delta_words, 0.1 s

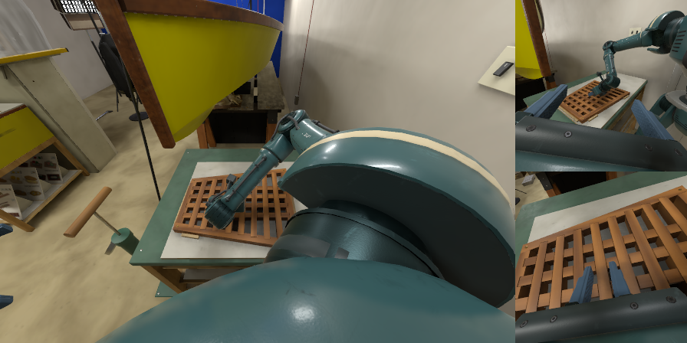R -98 518 403, 0 65 76, 100 0 0, 28. L -391 278 91, 78 7 62, 60 21 -77, 110. Base. Head -53 43. Camera 572, 0 69 73, 100 0 0

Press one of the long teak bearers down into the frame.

R up 36 near 5 tipaway 0 open 32 L right 0
